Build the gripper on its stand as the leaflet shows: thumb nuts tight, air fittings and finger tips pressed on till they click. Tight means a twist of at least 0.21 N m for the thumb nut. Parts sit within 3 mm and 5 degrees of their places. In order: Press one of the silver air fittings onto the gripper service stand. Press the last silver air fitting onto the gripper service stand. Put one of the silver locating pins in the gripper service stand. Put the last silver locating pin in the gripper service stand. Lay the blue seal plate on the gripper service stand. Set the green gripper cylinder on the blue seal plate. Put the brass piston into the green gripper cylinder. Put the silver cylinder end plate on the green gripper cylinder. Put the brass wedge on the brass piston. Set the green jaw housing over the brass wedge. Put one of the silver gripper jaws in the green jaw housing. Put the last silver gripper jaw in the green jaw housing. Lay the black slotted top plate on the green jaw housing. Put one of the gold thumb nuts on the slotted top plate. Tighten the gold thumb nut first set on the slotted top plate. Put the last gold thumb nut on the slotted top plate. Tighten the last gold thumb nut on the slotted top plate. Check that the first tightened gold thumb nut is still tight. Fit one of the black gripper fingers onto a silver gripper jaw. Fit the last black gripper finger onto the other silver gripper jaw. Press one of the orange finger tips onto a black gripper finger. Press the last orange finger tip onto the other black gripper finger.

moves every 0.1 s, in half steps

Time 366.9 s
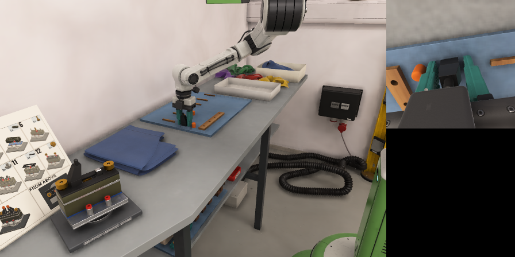C525 R489635548500600500412500547035e568548564

hold
hold
hold
R500492500
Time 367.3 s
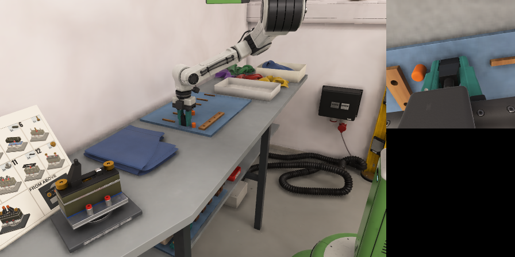C525 R489635548500600500412500547028e568548564

R500482500
R500468500
R500452500
R500436500
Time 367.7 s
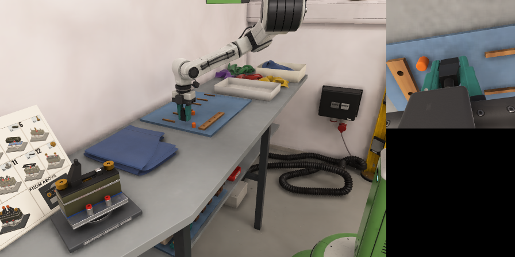C525 R489627548500600500412500547028e569545565

R500426500
R501434498
R500454500
R500474500
